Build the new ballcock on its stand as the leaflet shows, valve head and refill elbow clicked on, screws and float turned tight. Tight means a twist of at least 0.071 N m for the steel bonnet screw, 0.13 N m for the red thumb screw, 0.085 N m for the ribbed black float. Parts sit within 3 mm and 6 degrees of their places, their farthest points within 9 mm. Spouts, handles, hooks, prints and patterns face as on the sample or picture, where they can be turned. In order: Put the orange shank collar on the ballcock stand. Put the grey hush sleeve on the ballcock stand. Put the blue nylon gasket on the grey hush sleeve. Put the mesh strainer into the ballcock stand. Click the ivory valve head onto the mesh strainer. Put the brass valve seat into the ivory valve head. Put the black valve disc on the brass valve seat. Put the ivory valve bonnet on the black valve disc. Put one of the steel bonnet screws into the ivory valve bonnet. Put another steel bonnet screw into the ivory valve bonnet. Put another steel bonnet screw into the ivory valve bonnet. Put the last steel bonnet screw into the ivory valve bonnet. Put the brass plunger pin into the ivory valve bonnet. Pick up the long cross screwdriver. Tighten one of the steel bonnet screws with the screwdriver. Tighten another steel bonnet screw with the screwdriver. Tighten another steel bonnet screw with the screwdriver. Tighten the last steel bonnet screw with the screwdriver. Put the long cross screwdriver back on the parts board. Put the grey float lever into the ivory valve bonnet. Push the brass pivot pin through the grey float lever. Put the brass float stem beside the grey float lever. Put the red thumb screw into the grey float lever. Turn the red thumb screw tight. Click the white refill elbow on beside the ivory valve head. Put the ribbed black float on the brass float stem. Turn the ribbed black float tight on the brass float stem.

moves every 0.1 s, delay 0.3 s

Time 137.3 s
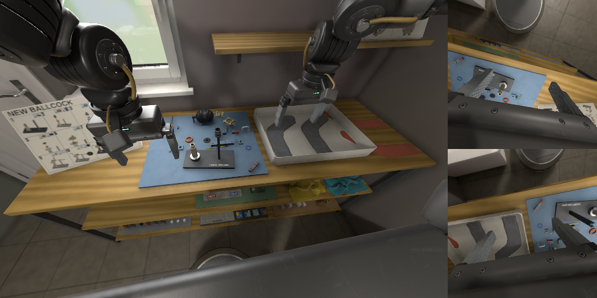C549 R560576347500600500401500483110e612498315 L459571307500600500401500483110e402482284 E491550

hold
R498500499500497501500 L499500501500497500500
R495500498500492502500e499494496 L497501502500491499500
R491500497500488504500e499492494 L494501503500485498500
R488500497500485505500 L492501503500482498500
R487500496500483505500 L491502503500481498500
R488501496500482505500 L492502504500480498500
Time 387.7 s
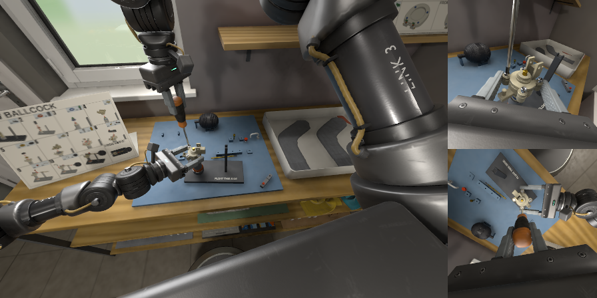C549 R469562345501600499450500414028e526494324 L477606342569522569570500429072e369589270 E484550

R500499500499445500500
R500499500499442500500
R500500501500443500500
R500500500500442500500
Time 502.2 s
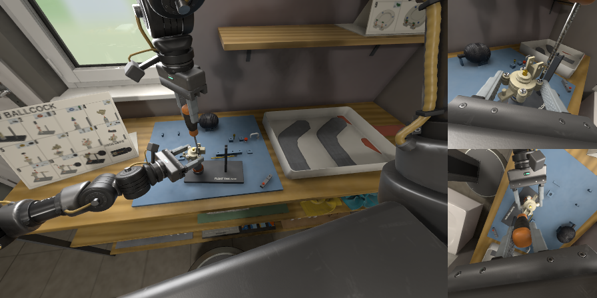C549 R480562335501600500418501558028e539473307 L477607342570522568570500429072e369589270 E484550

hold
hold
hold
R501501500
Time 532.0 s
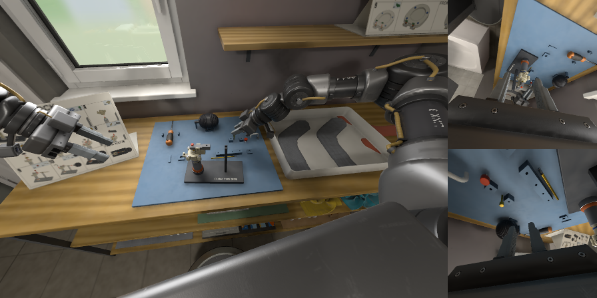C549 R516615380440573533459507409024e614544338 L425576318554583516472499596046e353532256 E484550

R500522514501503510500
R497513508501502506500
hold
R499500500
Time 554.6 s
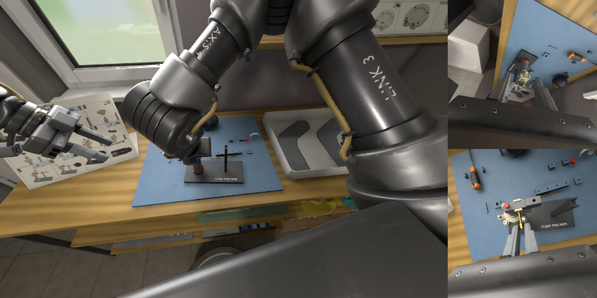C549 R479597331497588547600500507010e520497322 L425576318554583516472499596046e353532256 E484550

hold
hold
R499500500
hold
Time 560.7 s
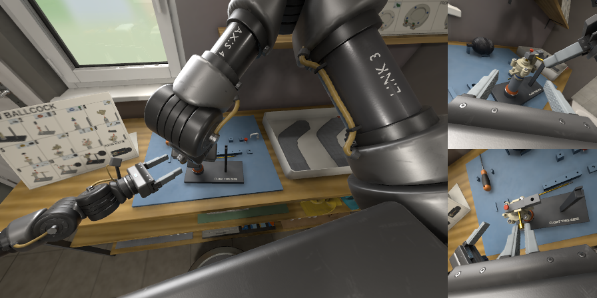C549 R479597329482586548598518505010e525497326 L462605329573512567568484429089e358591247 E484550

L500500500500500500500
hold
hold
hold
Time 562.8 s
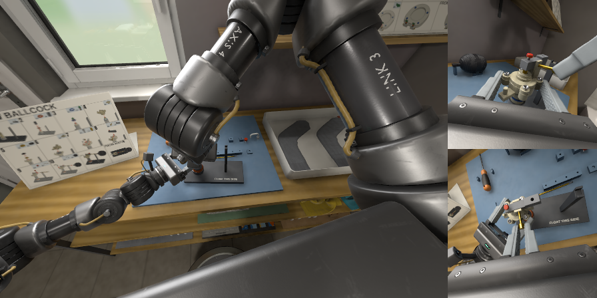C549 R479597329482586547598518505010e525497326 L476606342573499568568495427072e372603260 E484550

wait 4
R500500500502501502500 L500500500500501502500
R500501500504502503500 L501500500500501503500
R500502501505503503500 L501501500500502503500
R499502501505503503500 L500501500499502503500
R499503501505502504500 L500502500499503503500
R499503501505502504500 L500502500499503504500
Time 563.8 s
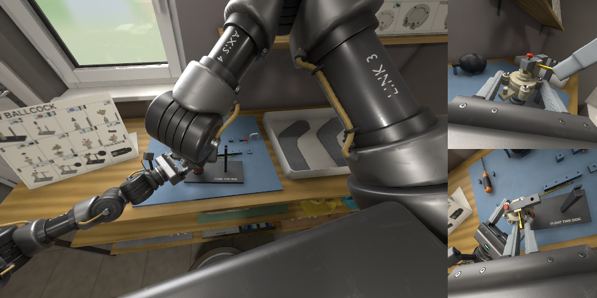C549 R479597329481584551598520504010e523497325 L476606342574501568568497426072e372602261 E484550

R499503501504502503500e485499488 L500502500500503504500
R499503501504502503500 L500503500499502504500
Re490498490
L500503501500501502500
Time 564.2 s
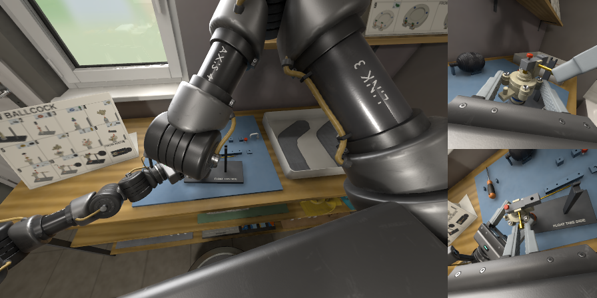C549 R479599329479578558597526501010e516498320 L476607342576505565565499424072e370599263 E484550

R499501501
hold
hold
R499501501500500500500
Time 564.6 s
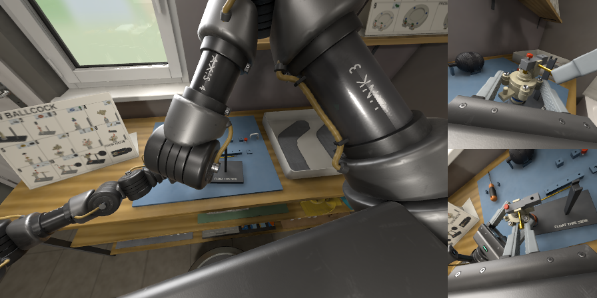C549 R479599330478577560596527501010e513497318 L477607342577506564564500423072e370598264 E484550

R500500501501500500500
R500500501501499500500
R500500501501499500500
R500500502
R500500504
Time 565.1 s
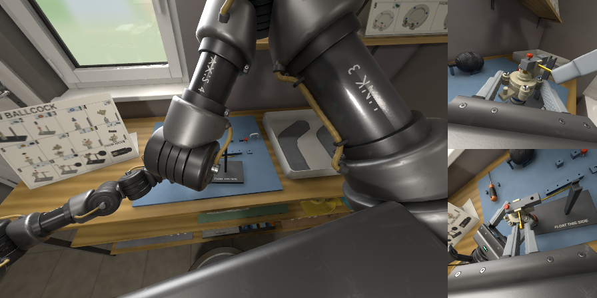C549 R479599329478576561596527501010e512497317 L477607342577506564564500423072e370598264 E484550

R500500506
R500500508
R500500510
R500500511
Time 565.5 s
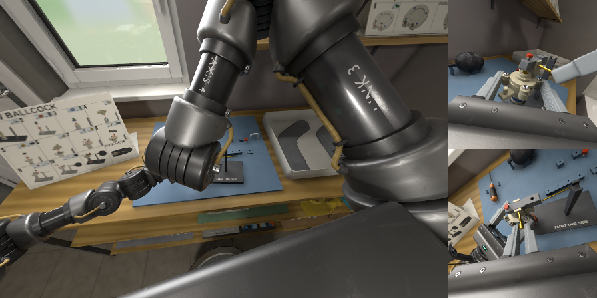C549 R479599330477576561596527502010e513497317 L477607342577506564564500423072e370598264 E484550

R500500511
R500500511
R500500510
R500500510
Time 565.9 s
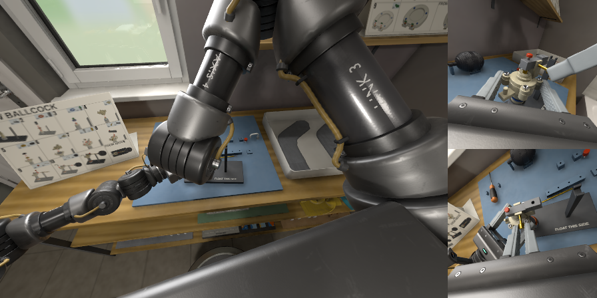C549 R479599332477576561596527502010e514498319 L477607342577507564564499423072e370598264 E484550

R500500509
hold
L499502500
R499499506
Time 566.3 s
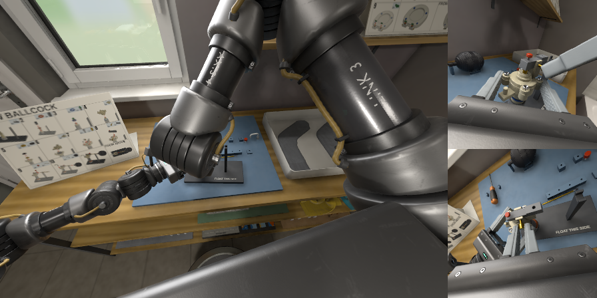C549 R479599334477576561596527502010e517498322 L477607342577507564564499423072e370598264 E484550

hold
hold
R499500503
R499500500
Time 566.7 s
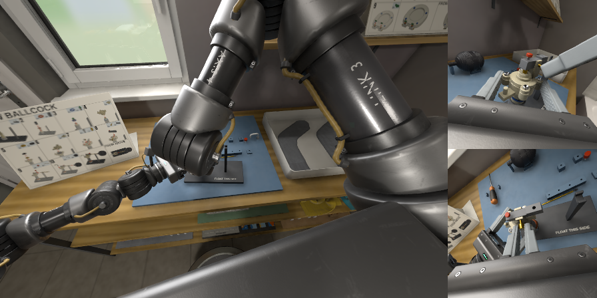C549 R479599334477576560596527502010e517498322 L477607342577507564564499423072e370598264 E484550

R499500499
R499499498
hold
hold
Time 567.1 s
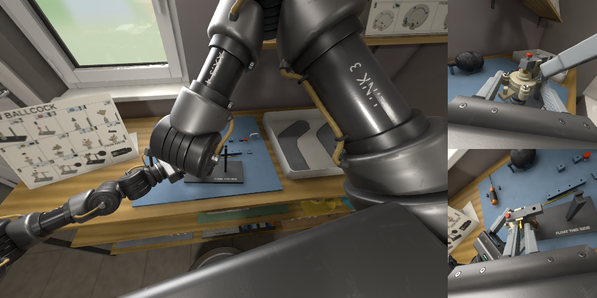C549 R479599334478576561596527501010e516498321 L477607342577506564564500423072e370598264 E484550

R499499498500500500510 L500501500500500501515
R499499498500500500508
hold
L500499500500500500500
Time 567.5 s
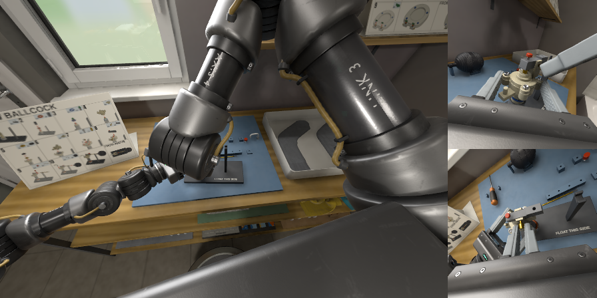C549 R479599334478576561596527501010e516498320 L477607342577506564564500423072e370598263 E484550

hold
hold
hold
hold
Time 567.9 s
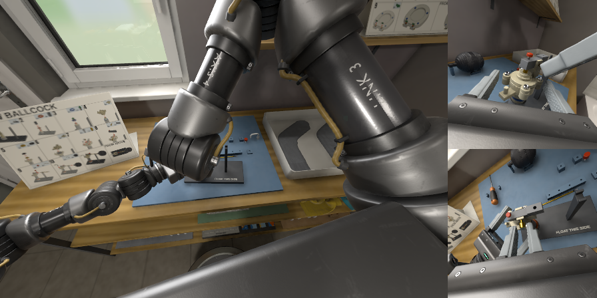C549 R479599333478576561596527501018e516498320 L477607342577506564564500423087e370598264 E484550

hold
R502492494500500501532 L493499493
R503485489499501501500 L484499486
R503484489497504502500 L477498480e481489478
R501487493494509505500 L475497479499500499500
R501493499491513507500 L480494485494500498500
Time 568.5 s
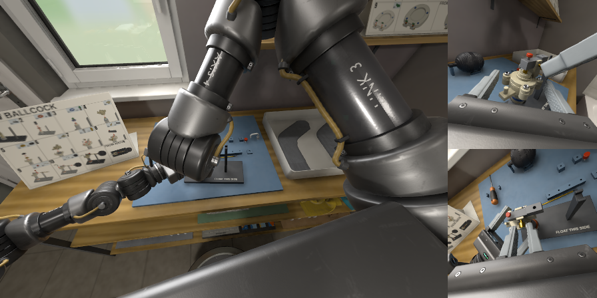C549 R479598333477576561596528501018e516497319 L476607341577506564564500423087e369598262 E484550

R501496504490514507500 L486493492488499496500
R501498505489515507500 L491490496484499494500
R500497504489516507500e518498509 L494490497482499493500
R500497503490516507500 L495489498482498493500
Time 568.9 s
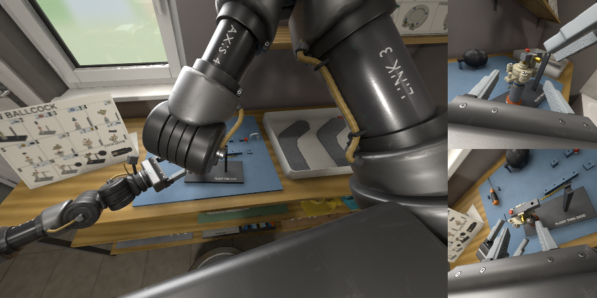C549 R480592330480580557593534485050e523492320 L466605333577508563564495423087e361591253 E484550

R500497503491516506500 L494489498482498493500
R500498504491516506500 L494489498482498494500
R500498504490516506500 L494489499481498494500
R500499504490516505500 L495490498481497494500
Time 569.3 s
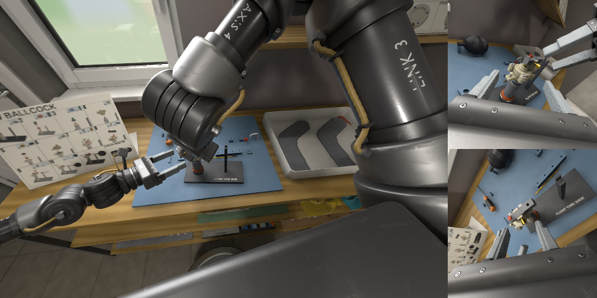C549 R480591331483585550585538463050e528491323 L463601332577516562564472428087e358586253 E484550

R500499505491517504500 L495490498482497494500
R500500504492517504500 L494489498482496494500
R500501504491517504500 L494489498481496494500e495476505
R500502505491517504500 L494490497481495494500e496476504
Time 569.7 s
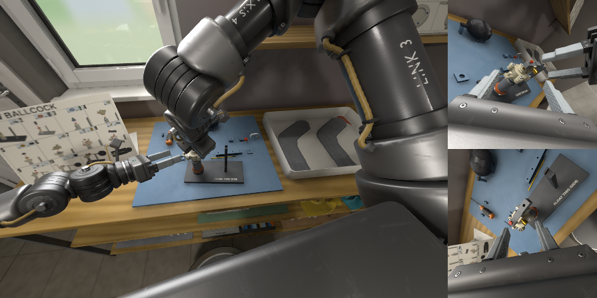C549 R480590333487591540568537437050e534493327 L461597331576526559562447443087e355576255 E484550

R500502505492518503500 L494490497481495494500
R500502505492518502500 L494490497482495494500
R500503504492518502500 L493490497482495494500
R500503504493518502500e502506504 L493490498482494495500
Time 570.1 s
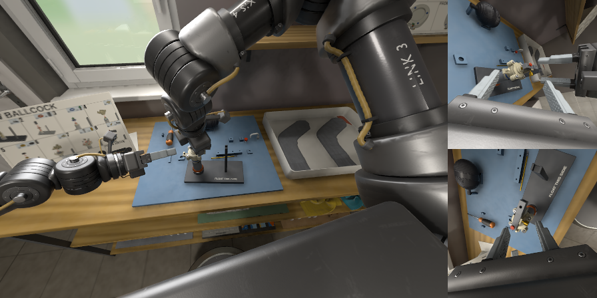C549 R480591335491595531548531418050e537496330 L458592330575534556560428464087e353567256 E484550

R500504503493518501500e500505503 L493490498482494495500
R500504503493518501500 L494490498482493495500
R500503503493517500500 L493490497482493495500
R500503503495514500500 L492490497482493496500
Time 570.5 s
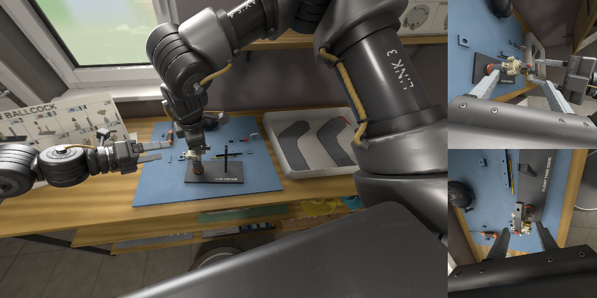C549 R480592337495597523527524407050e538498332 L456589329574541553556418485087e353561257 E484550

R500502502496511500500 L492490497482492496500
L492490497482492496500
R500500500499502500500 L492491497483492496500
L491491496483492496500
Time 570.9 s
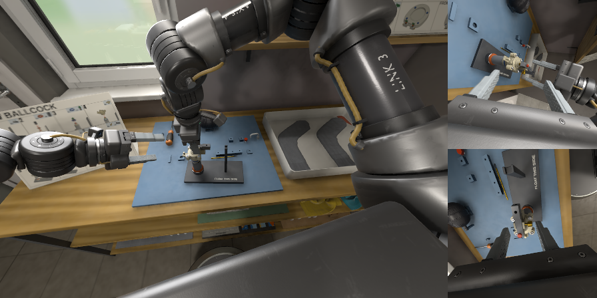C549 R480593338499599515504515401050e537501334 L453585328573549549550414512087e352554257 E484550

L491492496482491496500e500483499
L491492497483491497500
L491492497483491497500
L490493496483490498500
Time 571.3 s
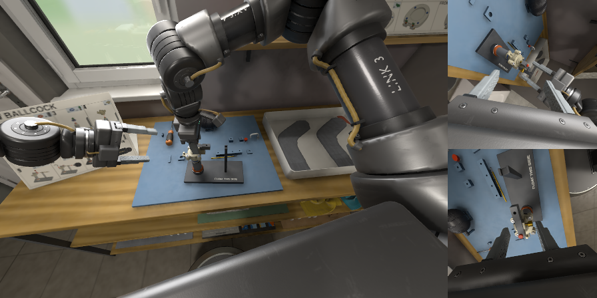C549 R479594338500599512498512401050e537502334 L449581326570556544542418539087e352548257 E484550

L489494496483490498500
L488495496483490498500
L488495496484489498500
L488495496484489498500
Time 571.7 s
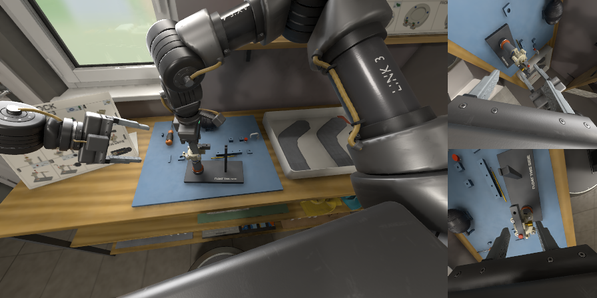C549 R479593338500599512498512401050e537502334 L444577325567564538529431566087e352540257 E484550

L488497495484489498500
L487498495484488499500
L487498496484488499500
L487499496484488499500
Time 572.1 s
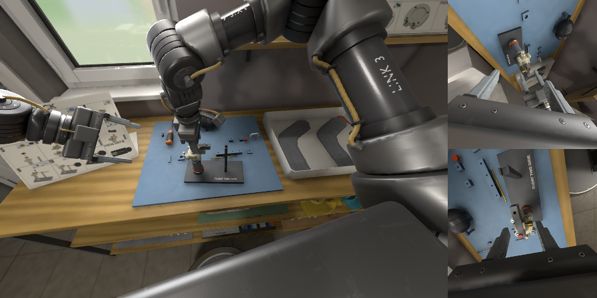C549 R479593338500599512498512401050e537502334 L439575323564570532516448584087e352537256 E484550

L487499495485488499500
L487500495485488500500
L487500495485488500500e502490500
L487500495485488501500
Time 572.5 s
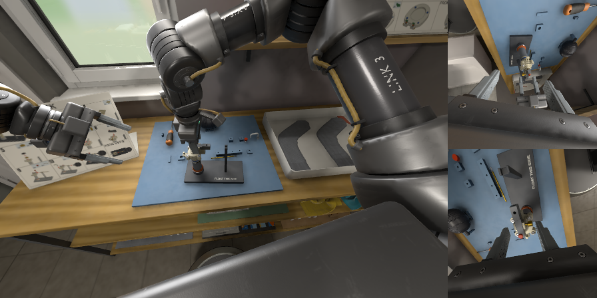C549 R479593338500599512498512401050e537502334 L434575321560575527501465594087e353535256 E484550

R501500500 L487501495485488501500
L489501496488489501500
L492501497490491501500
L495500498494495500500
